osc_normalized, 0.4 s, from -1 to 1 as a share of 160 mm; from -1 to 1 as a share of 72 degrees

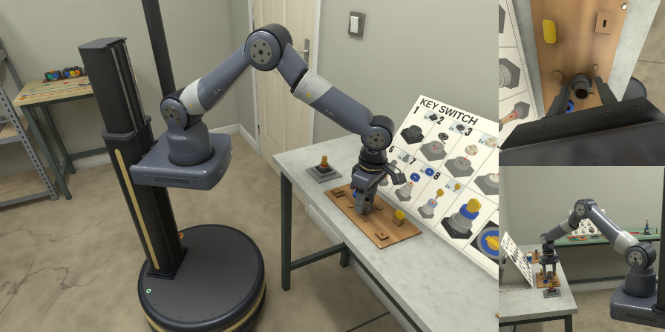R 630 -141 833, 0 0 -100, -55 -83 0, 52. Base. Camera 492 -856 1417, -21 81 -55, 97 22 -6

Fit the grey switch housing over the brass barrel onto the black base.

[0.000, -0.003, -0.058, 0.000, 0.000, 0.000, 0.06, 0.000, 0.000, 0.000]
